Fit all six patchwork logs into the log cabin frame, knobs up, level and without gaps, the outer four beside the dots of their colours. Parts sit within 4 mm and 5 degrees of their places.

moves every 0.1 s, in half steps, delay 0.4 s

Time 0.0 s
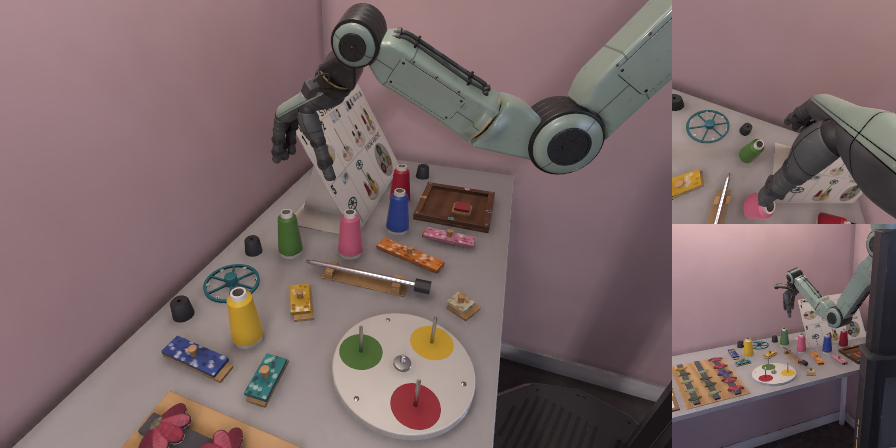C533 R480579424500600500425500566115t519487648i527625649m505626650r484626645e583557395

hold
Rm500498500
Ri497500500m500477498r500488501
Ri495500500m501448482r500451492
Ri493500499m502435455r502429465
Rm502452449r503439437
Rm502478463r503470444
Rm501495485r501494468
Rm501498492
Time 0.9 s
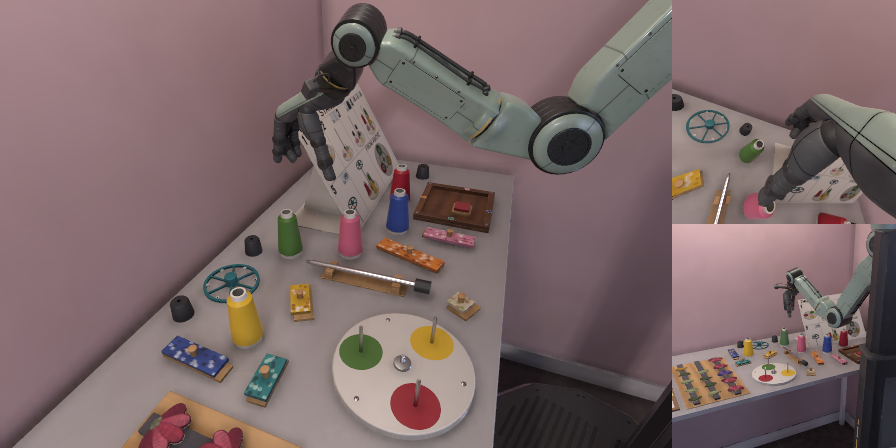C533 R480579424500600500425500566093t519487648i523624649m506574632r483578637e583557395

Ri499500500m500500494
R512512494500492500500t500503501i500497500
R533532482500480500500t500507501i500494500
R552548473500464500500t500510501i500491500
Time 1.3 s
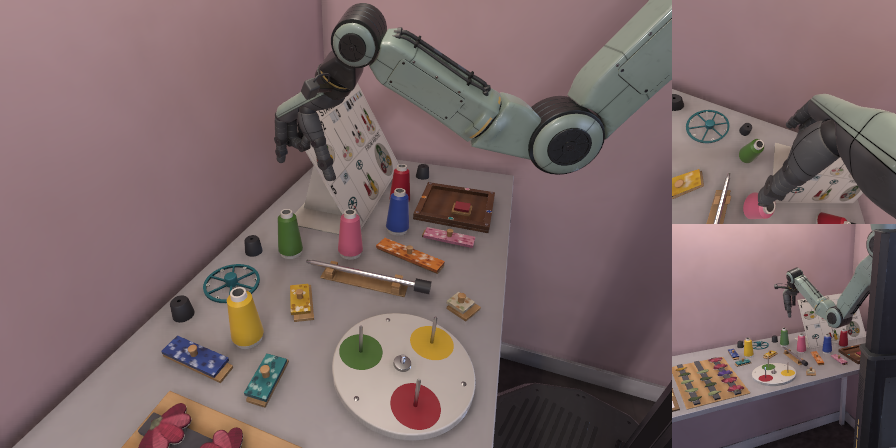C533 R480579424500600500425500566080t520487647i520621650m508553594r486548581e583557395

R564558467500452500500t500511501i500490500
R566562467500446500500t500511500i500490500
R564562467497442500500t500511500i500490500
R561560467497438500500t500510500i500489500
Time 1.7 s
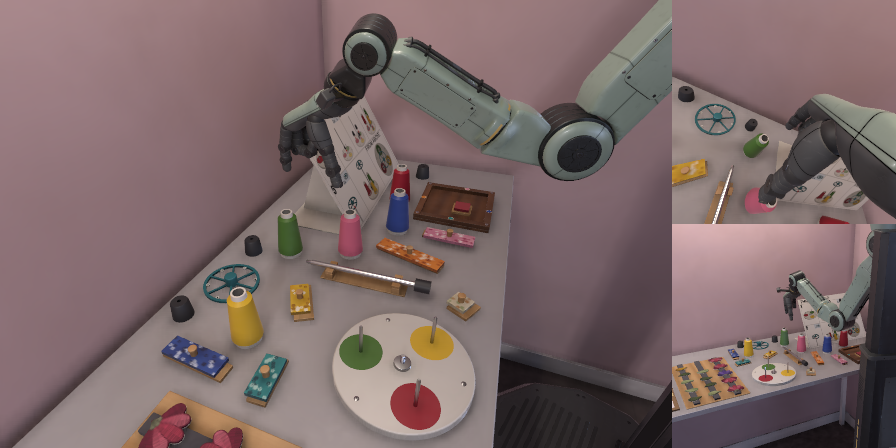C533 R487585420500600500416500554070t520494649i520614650m508553590r486548580e592562394

R560560469498438499500t500510500i500489500
R558556471498438499500t500510500i500489500
R560554469498438499500t500509500i500489500
R561548467498438499500t500509500i500489500
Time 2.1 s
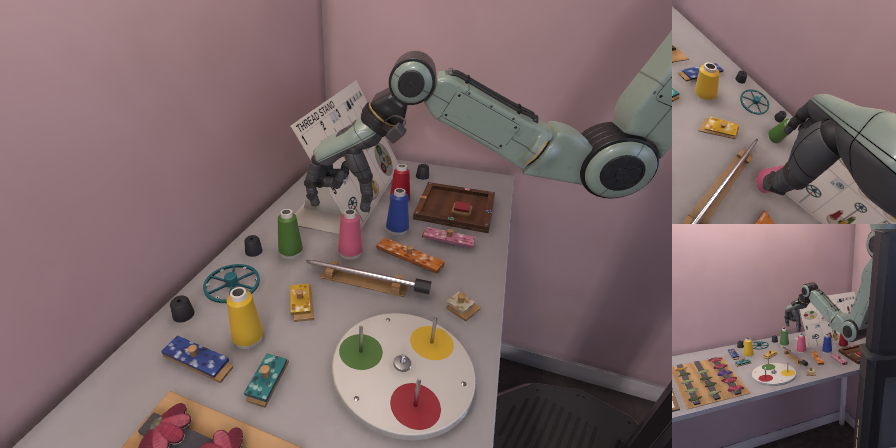C533 R501598412500600500401500513051t520507649i520601650m508553590r486548580e610569393

R564540467498436499500t500510500i500495500
R569530463498436499500t500510500i500495500
R573518461498438499500t500500499
R577510459498438499500t500507498i501487497m500500498r500500498
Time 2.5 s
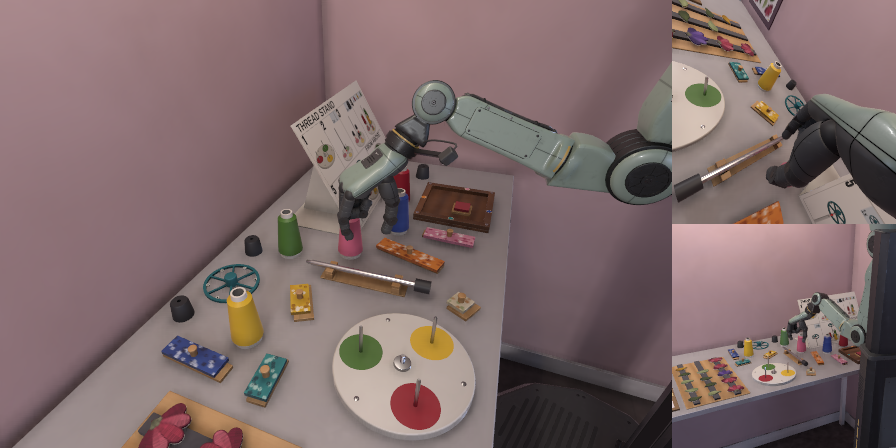C533 R514610405500600501406500466033t520518649i520587650m508553590r486548580e620571392

R579504459500438497500t500501500i500499500m500500501r500500499
R583502457500440497500t500504500m500500501
R583504457500444497500t500499501i500503501m500500501r500500501
R577506459500452497500t500509498i501491498m500500498r500500499
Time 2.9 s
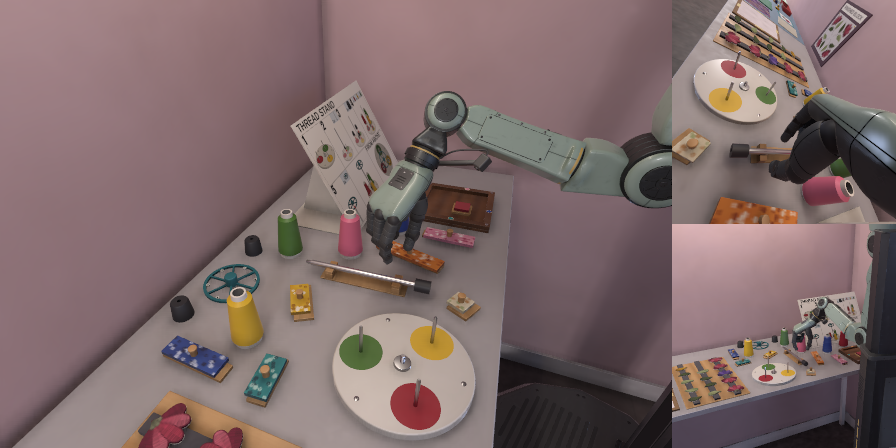C533 R529614397499600500432499427023t520525648i520581650m508553589r486548580e625572391

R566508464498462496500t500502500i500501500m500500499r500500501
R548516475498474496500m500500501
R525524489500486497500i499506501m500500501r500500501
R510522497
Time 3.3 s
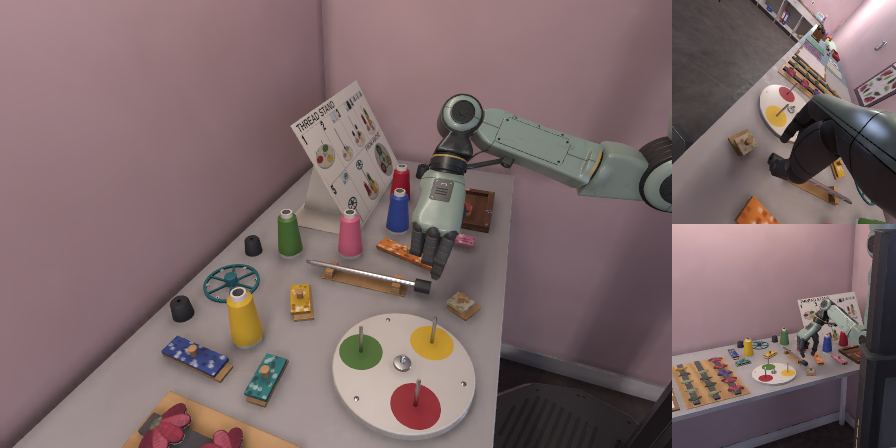C533 R547615387498600501467500405018t520529648i521579650m508552589r486548579e632572388

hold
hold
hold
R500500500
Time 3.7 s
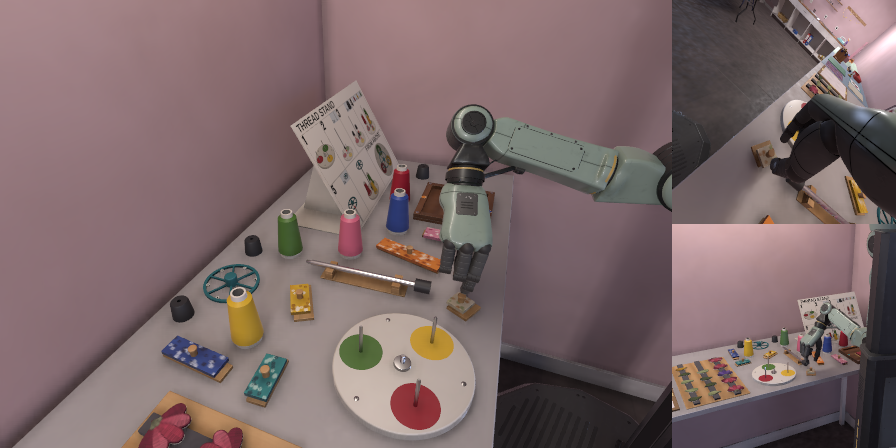C533 R554619383499600500480500402018t520530648i520582650m508552590r486548580e635572387

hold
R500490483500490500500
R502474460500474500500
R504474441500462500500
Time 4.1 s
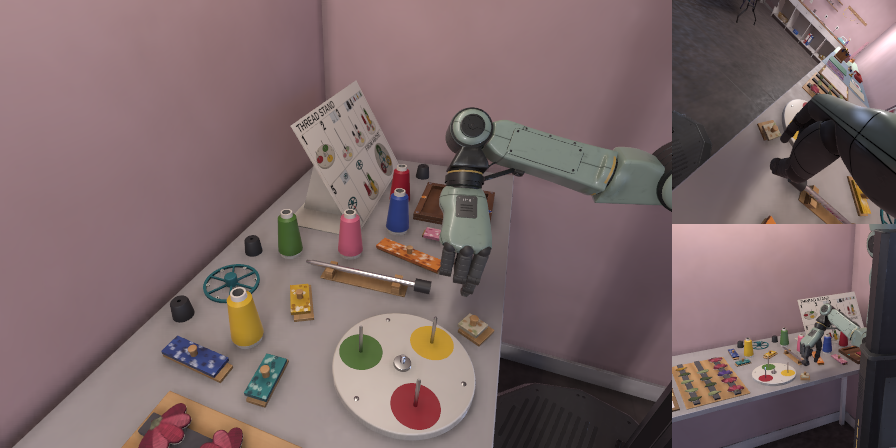C533 R554620384500600500480500402018t520530648i520582650m508553590r486548580e635572387

R503486431501458498500
R502508442501466498500
R501526468498480499500
R501526488497490500500
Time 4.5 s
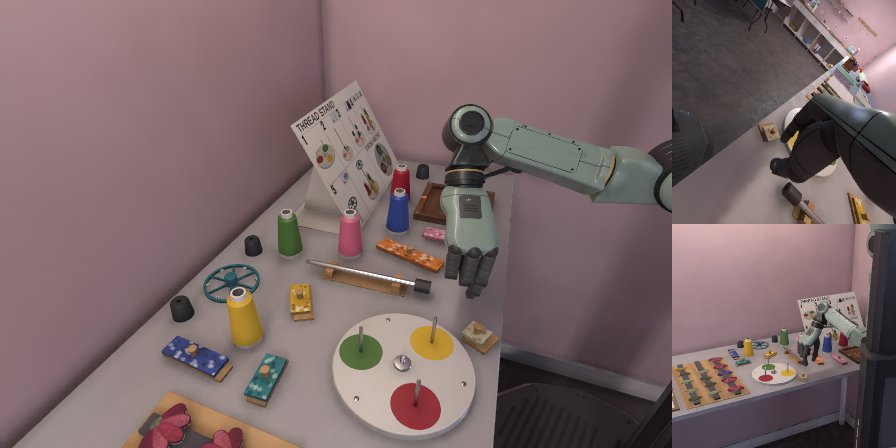C533 R554616376499600500497500400018t520530648i520582650m508553590r486548580e632572387

R501512498
hold
hold
R500496497
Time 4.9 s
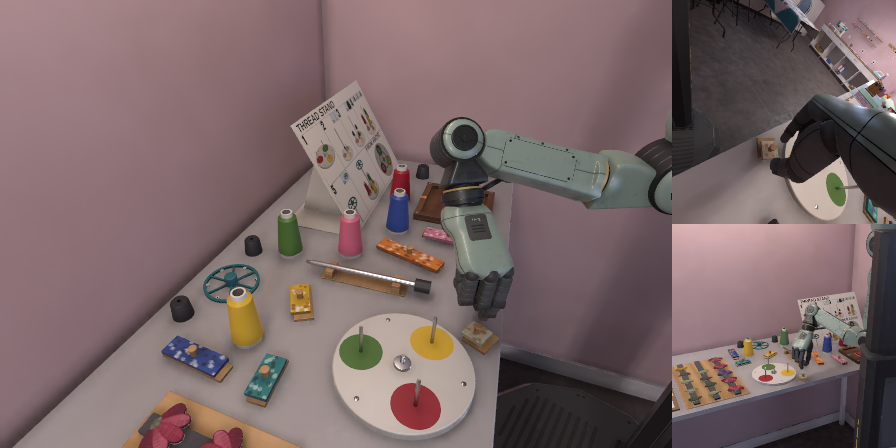C533 R554619368500600501515501401018t520530648i520582650m508553590r486548580e629572387

R505482486500492500500
R509474477500486500500
R506496482500488500500
R501522491498494499500
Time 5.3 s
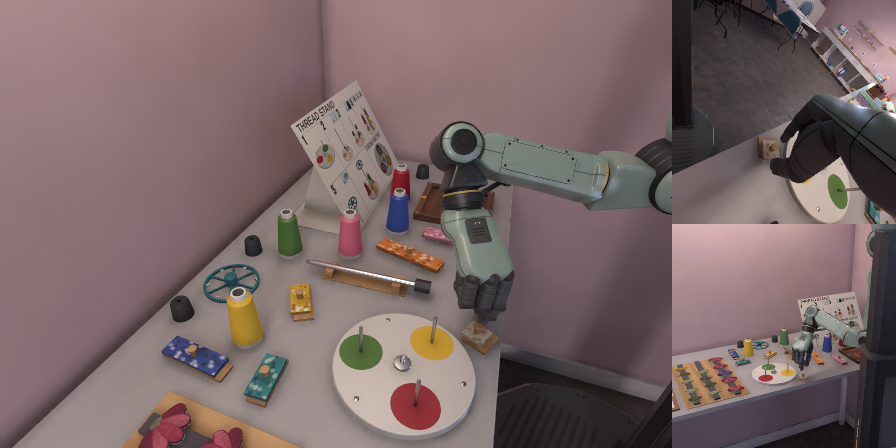C533 R554619367500600500515500401018t520530648i520582650m508553590r486548580e629572387

R501522496498498499500
hold
hold
hold
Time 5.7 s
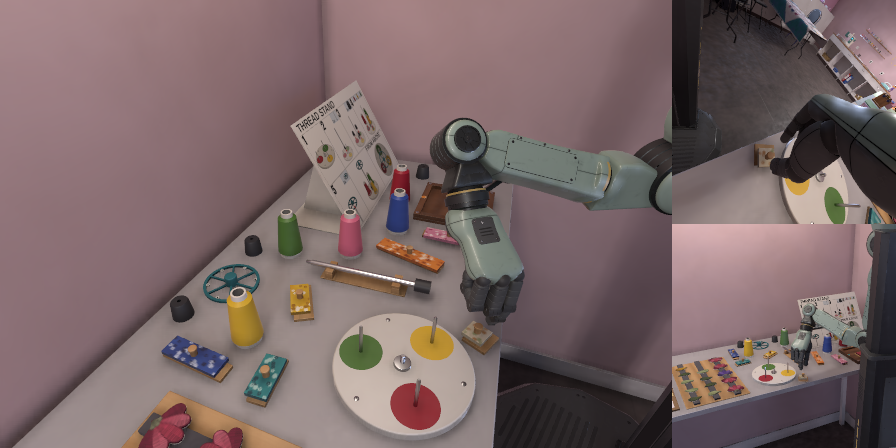C533 R555619364500600500522500403018t520530648i520582650m508553590r486548580e628572387

R499516502t500503500i500497500
R499532502t500505500i500495500
R499536502
R502530501t500504500i501495500
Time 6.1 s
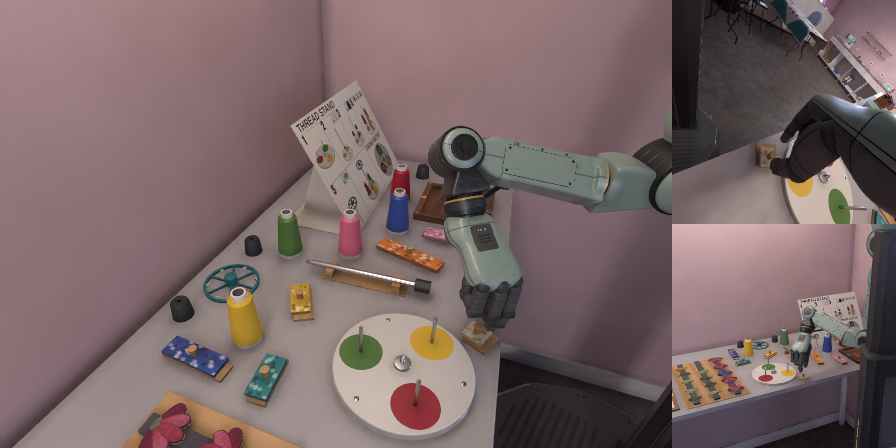C533 R555620364500600500523500403018t520530648i520582650m508553590r486548580e629572387

R502520501t500504500i501495500
R500510500i501495500
Rt500503500i500495500
R500500500t500504500i500495500
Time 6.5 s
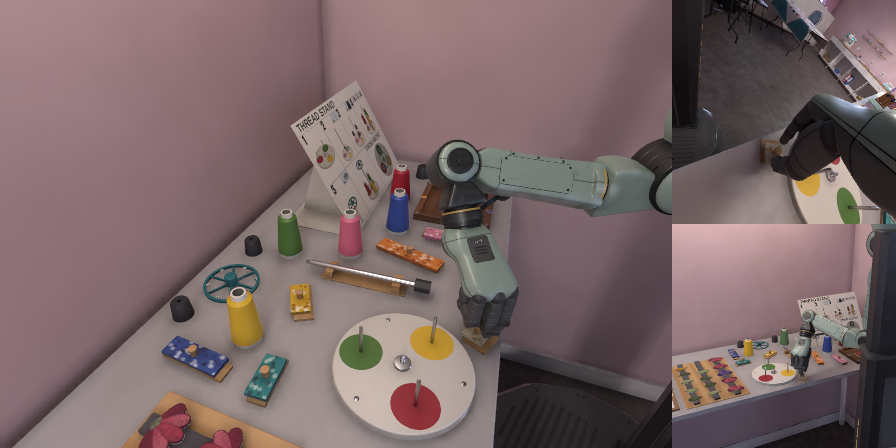C533 R555627364500600500523500403011t520535648i521577650m508552589r486548580e629572387

Ri500495500
Rt500504500i501495500
Rt500502499i501497499
Rt500505498i501494497m500500497r500500497
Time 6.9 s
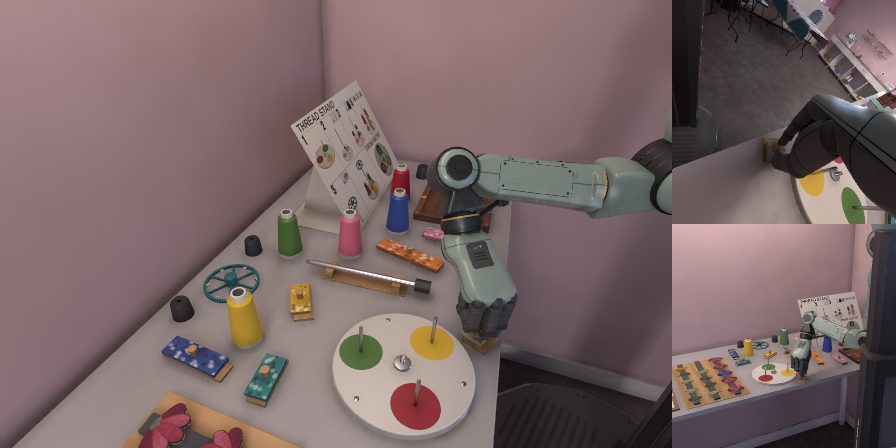C533 R555628364500600500523500403004t520539649i521571650m508552589r486548580e629572387

Rt501506498i501494497m500500496r500500496
Rt501507498i501493498
R500494500m500500496r500500496
R500464500m500500496
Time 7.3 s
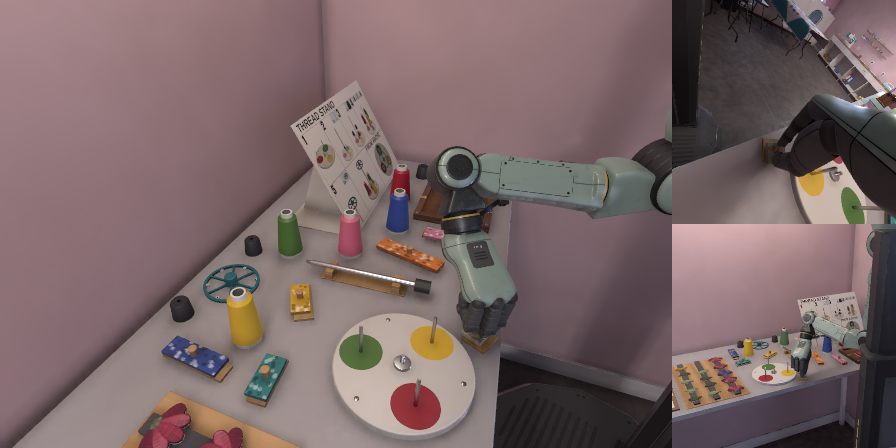C533 R555628364500600500523500403003t520539649i522570650m508552589r486548579e629572387

R500436500500508500500m500500496r500500497
R496440502500534500500m500500496r500501497
R494460505501558498500
R488474513500570500500m500500497r500501497
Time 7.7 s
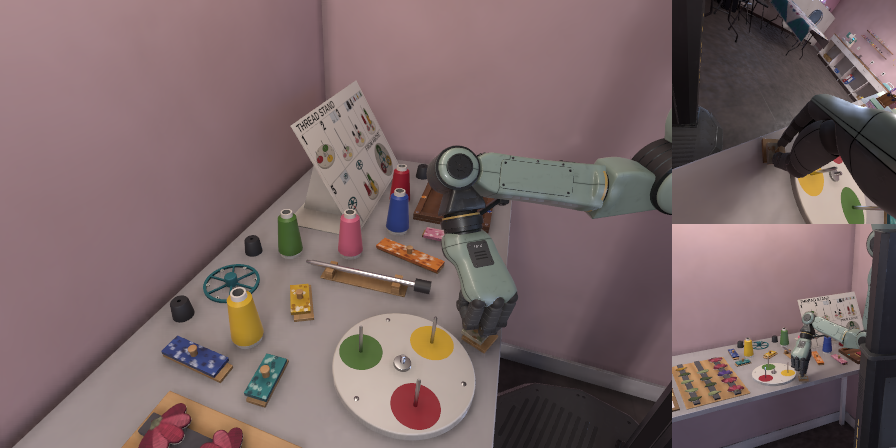C533 R555625364500600500523500403002t520540648i522569650m508553584r486549574e629572387

R479480519500574500500
R471484523500574500500
R466488527500572500500m500501499r500501499
R463492530500574503500
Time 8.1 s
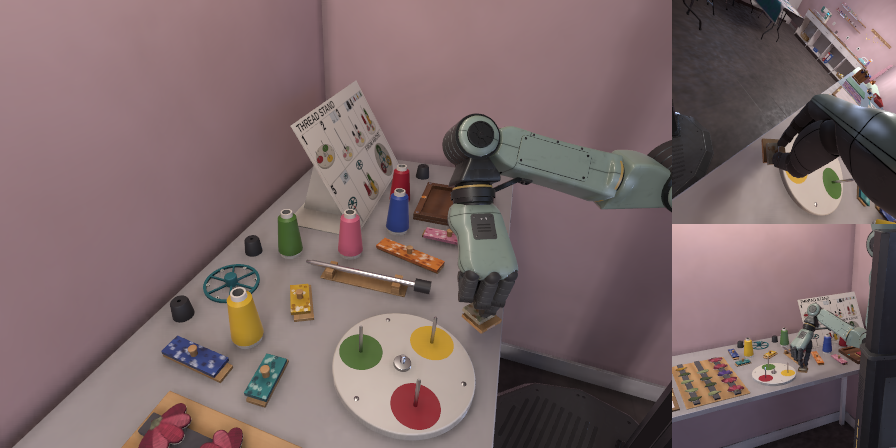C533 R554615365500600500485500401002t520540648i522569650m508553580r486550571e637572386

R462494532500574503500
R461496533502572501500
R459498537502572501500
R462500539502572501500
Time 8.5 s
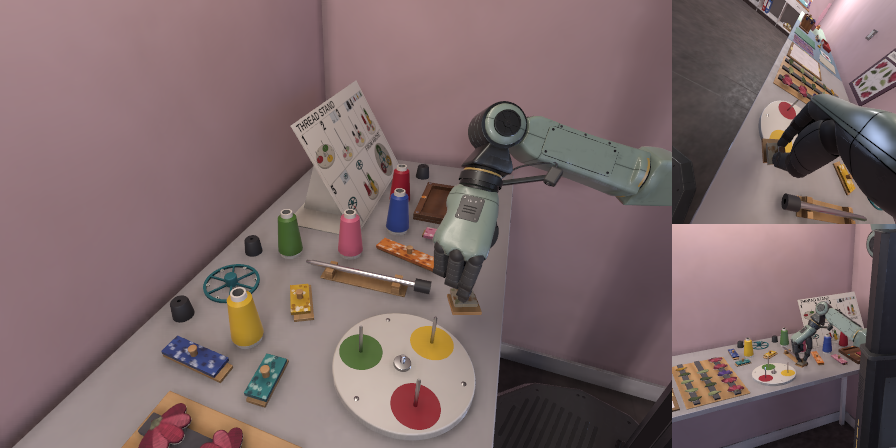C533 R547612371501600500435500424002t520540648i522569650m508553578r486551569e645572385

R470500545502570501500
R486498554503570502500
R502500558503572502500
R514500562502572501500
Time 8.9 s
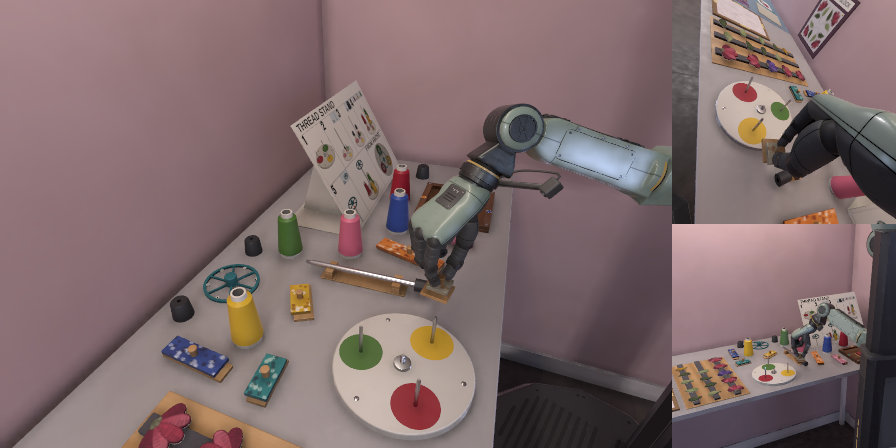C533 R538611379501600499405501469002t520540648i522569650m508554578r486551569e648572385

R520500564502572501500
R525500565503572500500
R529502566503572500500
R533502566503572500500
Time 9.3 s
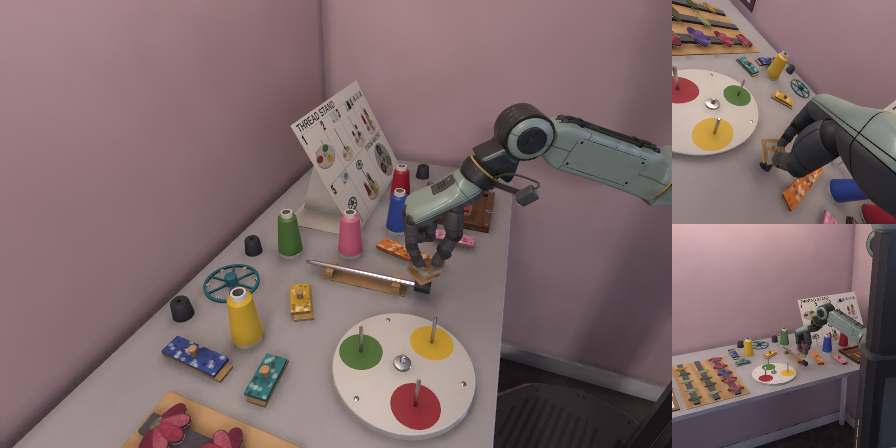C533 R537611390500600499401501516002t520540648i522569650m508554578r486551569e651571385

R537502569504572498500
R537500571502570497500
R539500573501570498500
R541502577501570498500
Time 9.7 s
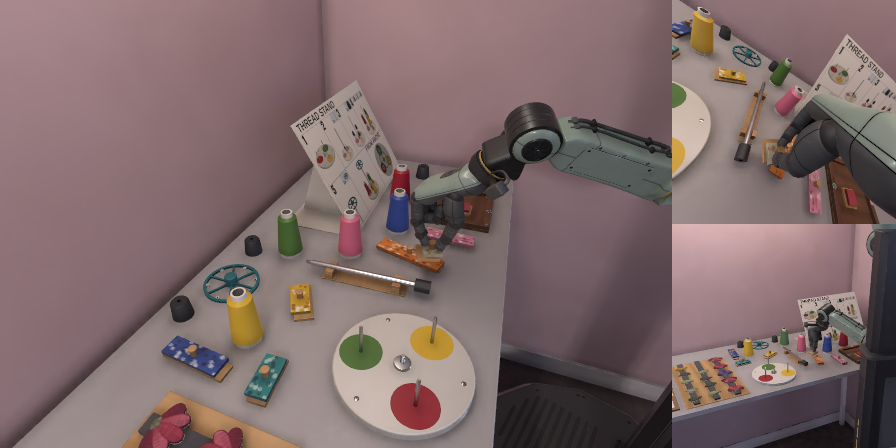C533 R544611406499600499428500569002t520540648i522569650m508554578r486551569e654571385

R543502581502570497500
R544502582502568497500
R545500585502568497500
R549502590502566497500
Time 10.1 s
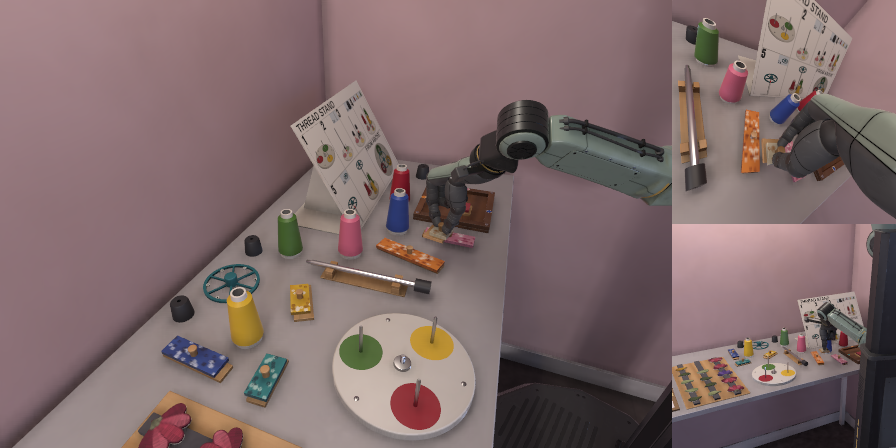C533 R552611422499600499473501596002t520540648i522569650m508554578r486551569e649572385

R549502592502564497500
R552502595501562498500t502507499
R554502599500558497500
R555504602501554496500
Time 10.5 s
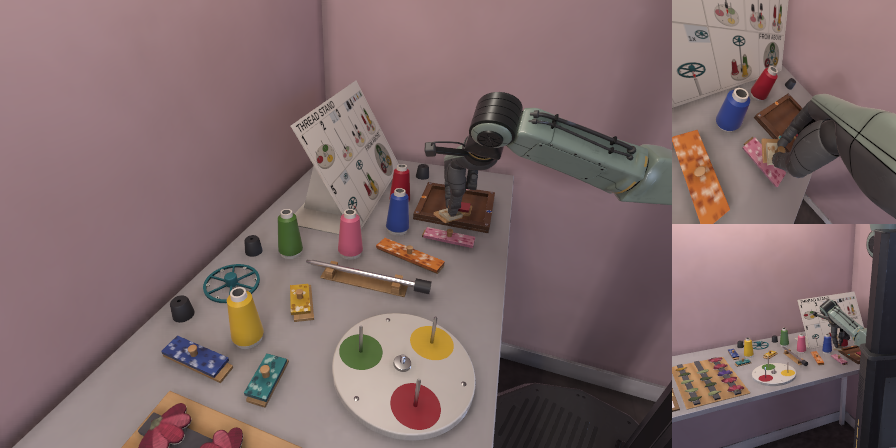C533 R563611440499600499523501597002t520540648i522569650m508554578r486551569e641572385

R554506599502550497500
R546512583501540498500
R534520562501528498500
R520528534502514497500
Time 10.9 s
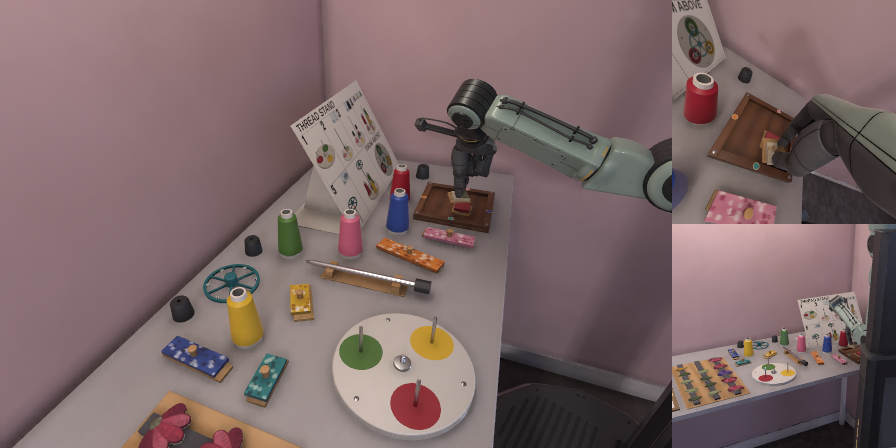C533 R574612461499600499563501578002t521540649i522569650m508554578r486551569e630572390

R507534510
R501524498
hold
R500500500500500500500
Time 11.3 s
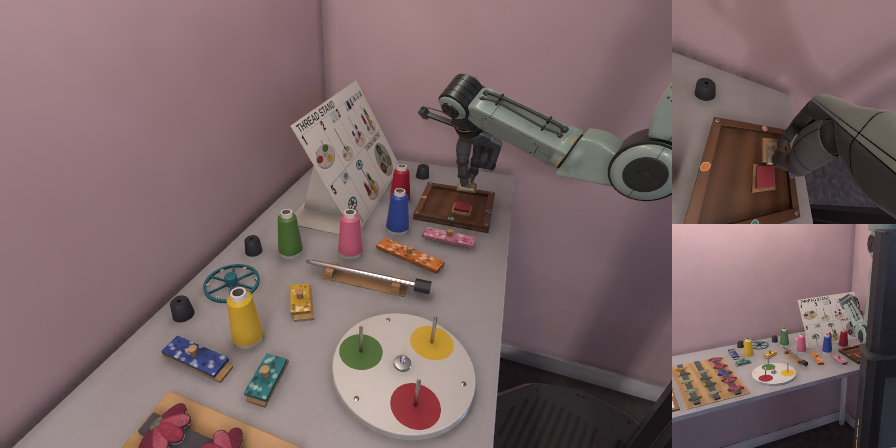C533 R582616475499600500578501562002t521540649i522569650m508554578r486551569e625571396

hold
hold
R499504502
R499508502500500503500
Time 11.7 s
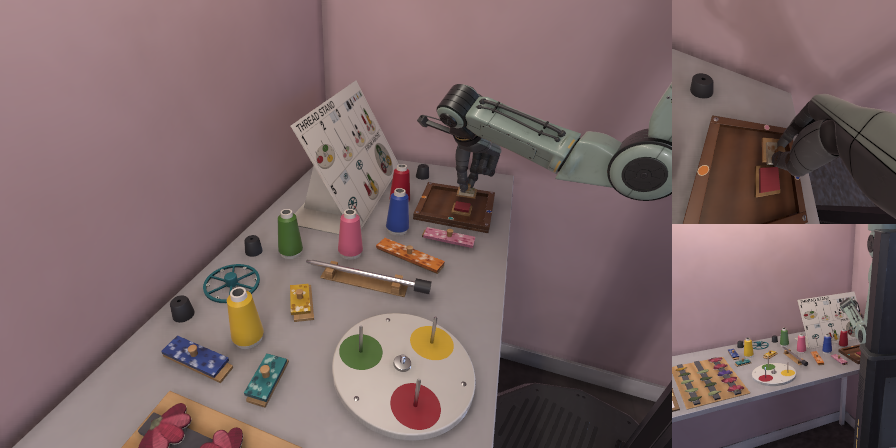C533 R582619475500600500578500562002t521540649i522569650m508554578r486551569e625571396

R499510502
R500512500
R500512500
R500512500
